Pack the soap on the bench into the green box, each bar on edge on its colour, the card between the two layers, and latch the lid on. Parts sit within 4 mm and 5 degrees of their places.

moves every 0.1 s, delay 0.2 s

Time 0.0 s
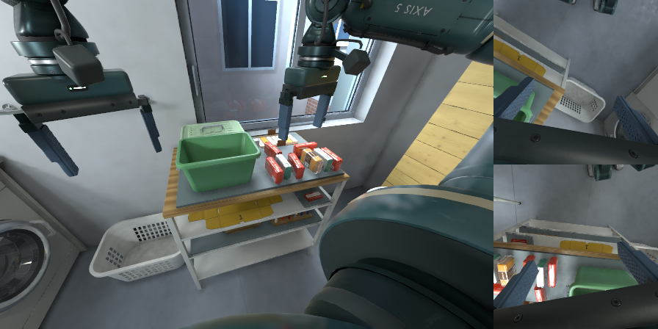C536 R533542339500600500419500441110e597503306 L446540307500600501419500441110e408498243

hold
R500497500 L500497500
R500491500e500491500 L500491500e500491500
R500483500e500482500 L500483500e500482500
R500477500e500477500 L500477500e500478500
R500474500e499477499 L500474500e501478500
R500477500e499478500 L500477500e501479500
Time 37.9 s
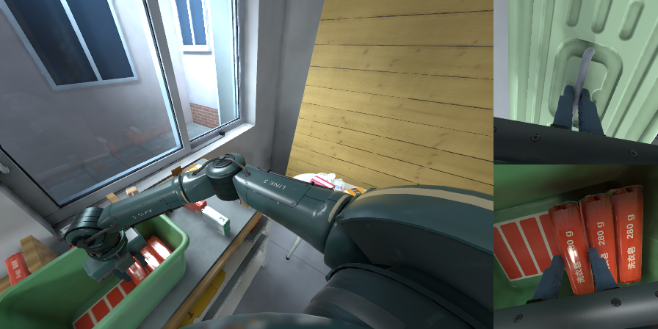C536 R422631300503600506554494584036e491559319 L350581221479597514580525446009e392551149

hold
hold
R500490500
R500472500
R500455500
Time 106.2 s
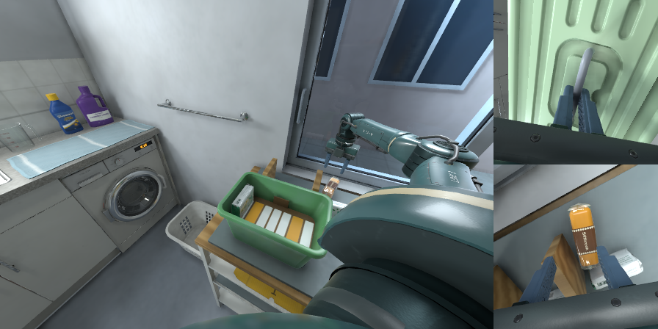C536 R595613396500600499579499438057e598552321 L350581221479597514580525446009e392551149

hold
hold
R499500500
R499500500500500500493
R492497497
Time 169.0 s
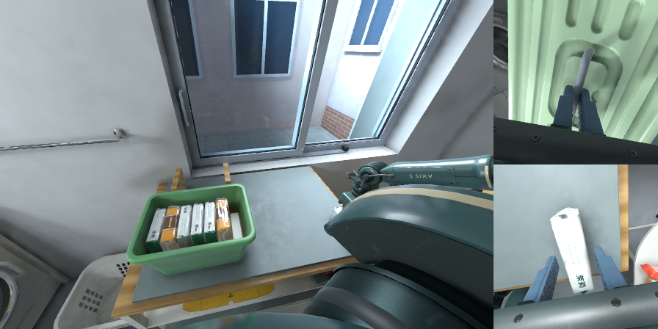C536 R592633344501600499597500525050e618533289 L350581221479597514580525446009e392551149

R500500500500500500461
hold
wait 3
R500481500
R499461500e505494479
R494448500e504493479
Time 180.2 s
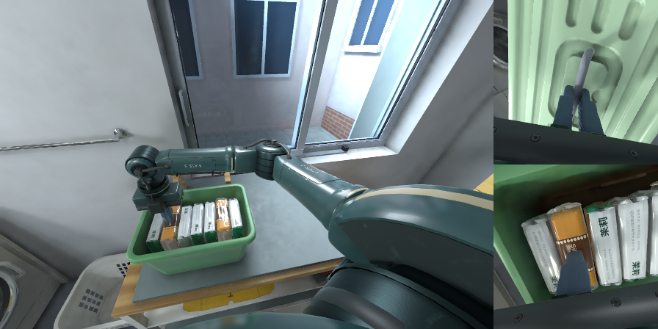C536 R441609327500600503598499522000e516560336 L350581221479597514580525446009e392551149

R503505496
hold
R502505497
R501501497
R501494497
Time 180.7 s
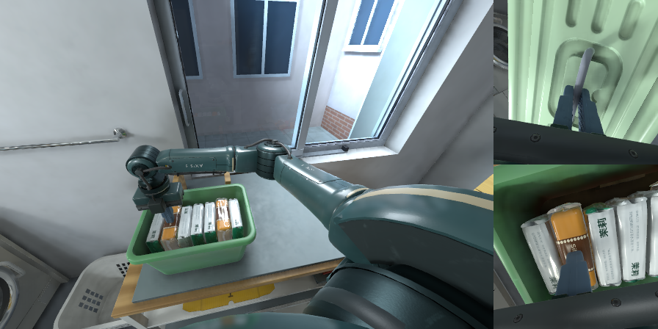C536 R441609326500600504598499522000e516560336 L350581221479597514580525446009e392551149

R494490498
R483492497
R478498496
R478501497
R484503498
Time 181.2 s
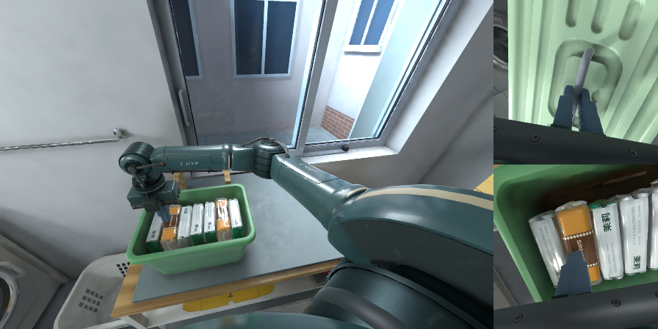C536 R438607325501600503598499522000e512558334 L350581221479597514580525446009e392551149

R492505499
R498506500
R499506500
R500506500
R500507499
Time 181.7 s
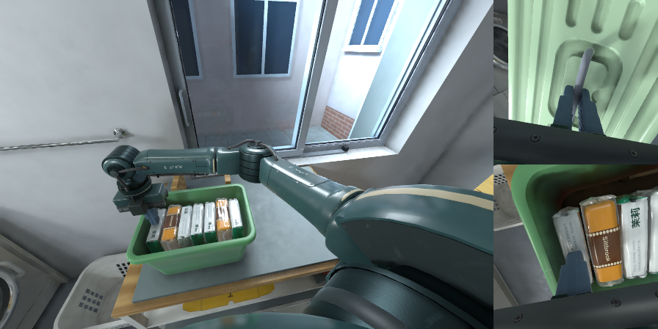C536 R431608324501600503598498522000e506558331 L350581221479597514580525446009e392551149

R500505500
hold
hold
R501506502
R501506504
R501506505
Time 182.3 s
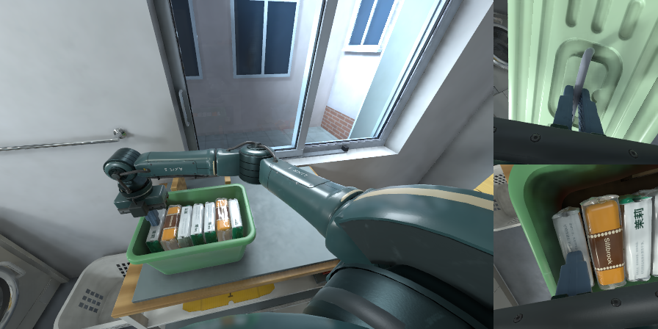C536 R431610324500600504598499522000e506559331 L350581221479597514580525446009e392551149

hold
R502506503
R502506502
R503506500
hold
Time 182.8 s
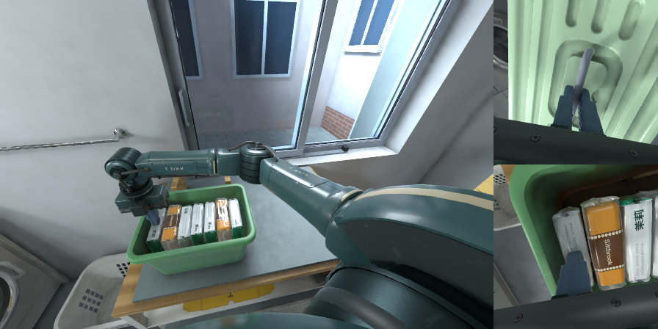C536 R431610325500600503597499522000e506559331 L350581221479597514580525446009e392551149

R503506498
R504506498
hold
R503502499
R503496499
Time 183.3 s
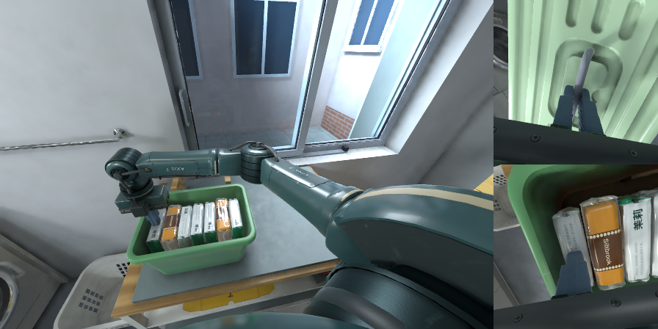C536 R431610324500600504598500522000e507559331 L350581221479597514580525446009e392551149

R505489501
R510485503
R519484506
R527484509
R532484511
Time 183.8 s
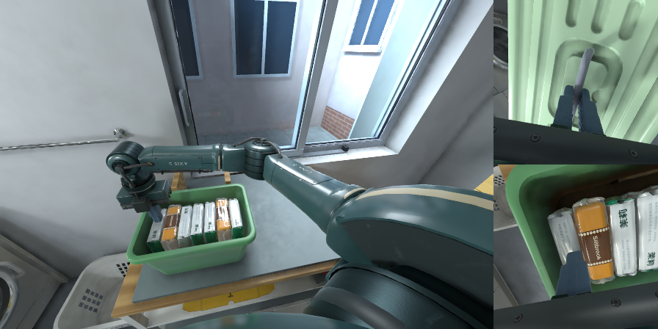C536 R435605325500600504598499522000e509558333 L350581221479597514580525446009e392551149

R534484511
R530486509
R525488508
R516492505
hold
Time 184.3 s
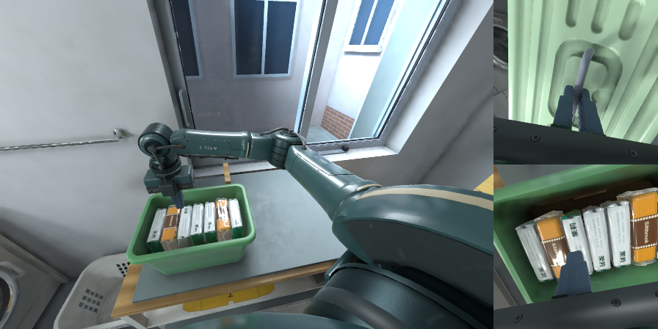C536 R451597330500600503598499522000e524555339 L350581221479597514580525446009e392551149

R501500500
hold
hold
hold
R512501501497508500540 L514501513500503500500
R526501502494517499540 L529502528500506500500
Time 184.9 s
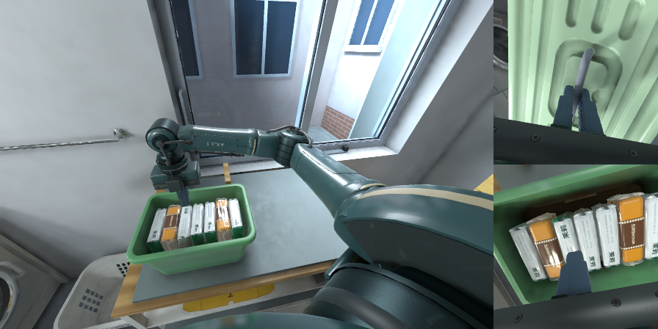C536 R454595331501600503598499522000e528554340 L350581221479597514580525446009e392551149

R536501504492524500540 L539502537500507500500
R540501504491528501532 L544503541500508500500
R541501503490528501500 L545504543500509500500
R540501503490528502500 L546504544501509499500
R540501505491529503500 L546504544501509499500e485467540
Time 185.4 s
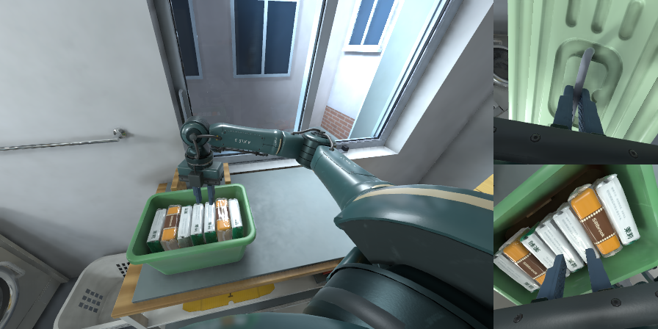C536 R471596333498599490599500483033e544556342 L368583239480597516573525436009e387543155

R539501505492528504500 L545504543500509500500
R538500505492528505500 L545503543500509500500
R538500505492528506500 L546504544501509499500
R538500506493528507500 L546504544501509499500e499474560
R538500507495528507500 L545504543500509500500e504478563
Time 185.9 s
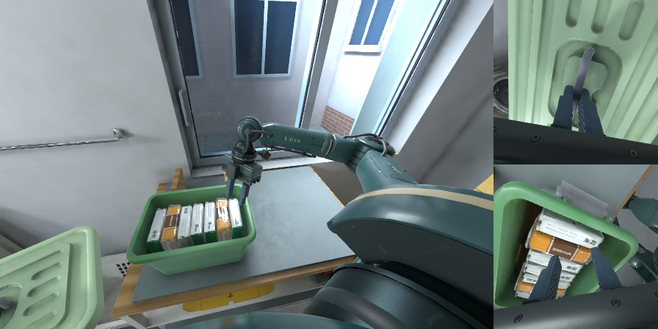C536 R493597336480596478575500433042e574557336 L393585264484597519561525425009e379526179

R538500507496528508500 L545503544501509500500e510483564
R536500507496527508500 L546503545501509500500e514488562
R529500506497521506500 L545503544501509500500e519492560
R520500505498514505500 L545504545501509499500e523496558
R510500503499507503500 L544503545501509499500e526499554
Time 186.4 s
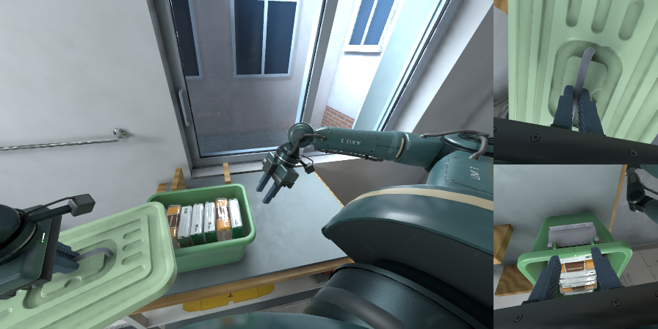C536 R512597339456589486531500405042e603545316 L418588288487597522547525415009e382515214

L545503544501509500500e529502551
L546503545501509500500e533505549
L545503545501509500500
L544503545501509500500
L542503542501509500500
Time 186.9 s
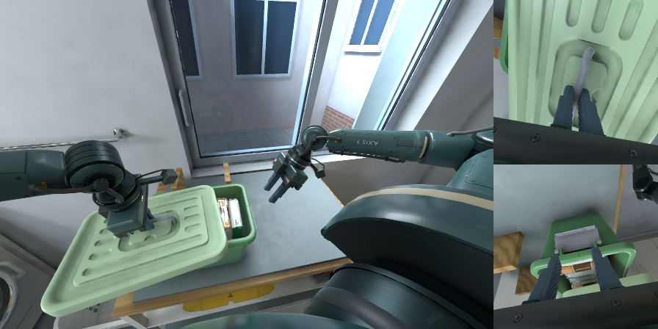C536 R516597340452587489522500402042e608540309 L443590313492597523532525409009e397516244

L534501534501507500500
L523500524501505500500
L511499513
L502499505
hold
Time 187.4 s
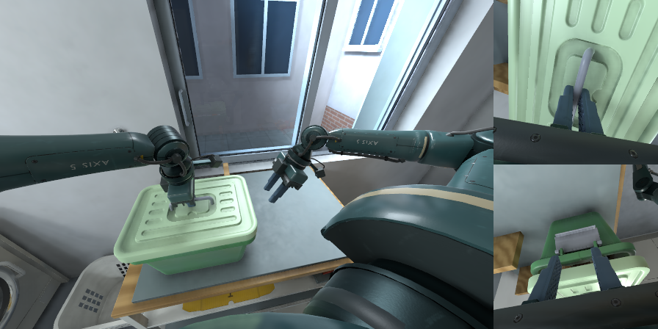C536 R516597340452587489522500403042e608540309 L461592330495597524520525405009e414522262

hold
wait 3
R499500500
hold
hold
hold
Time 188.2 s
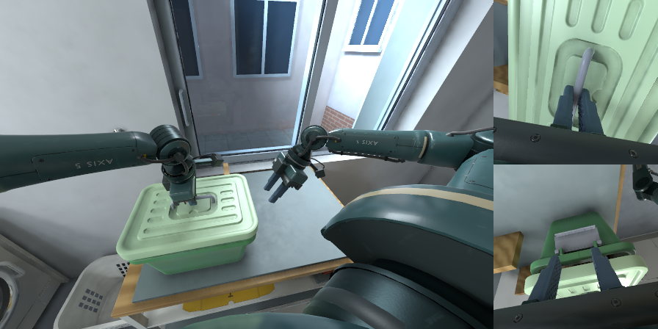C536 R516597340452587489522500403042e608540310 L461592331495597525520525405009e415522262

L501506499
L502512498499500501500
L502513499
L501511500
L500509499
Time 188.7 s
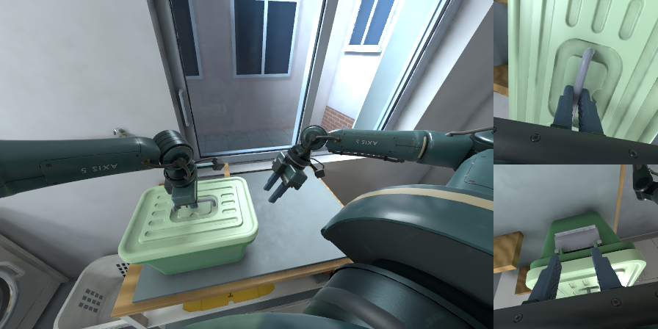C536 R516597340452587489522500403042e608540310 L461595331494597524520525405009e416523263

L500508499
L500505500
hold
hold
R500500500500500500540 L500501500500500500525
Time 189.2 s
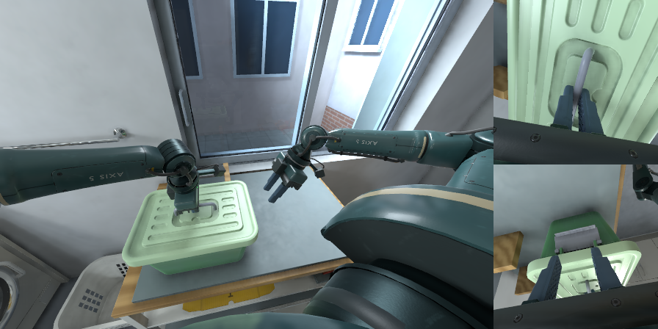C536 R516597340452587489522500403042e608540310 L461599331494597524520525405009e416526264

R500500500500500500540
R500500500500500500540
R500500500500500500540
R500500500500500500540
R500500500500500500537
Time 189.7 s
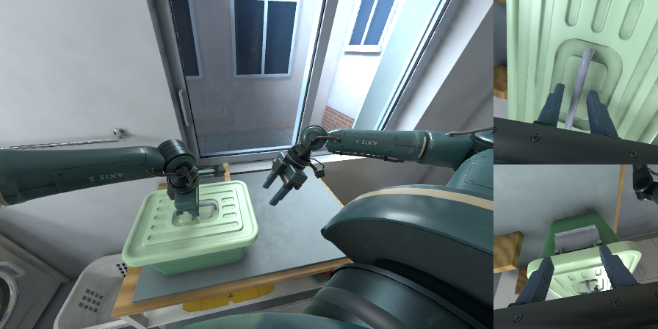C536 R516597340452587489522500403068e608540310 L461600331494597524520525405034e416526264

hold
hold
hold
hold
L500492500
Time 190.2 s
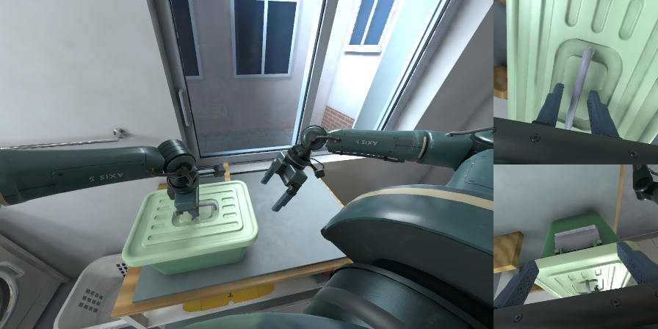C536 R516597340452587489522500403110e608540310 L461600331494597524520525405034e416526264

L500477500
L493474499499500498500
L482485496498500494500
L466497493497500489540e465506479
L452503491496501483540
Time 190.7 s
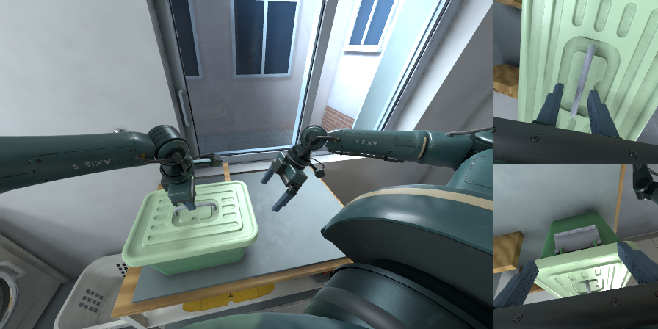C536 R516597340452587489522500403110e608540310 L459591330497597523521524405034e414523262

R497505499 L444504489495501480540
R491515498 L442505488495502480540
R487521497 L443508489495503481540
R487522497 L444512489495503482540
R488521498 L455518491497503485536
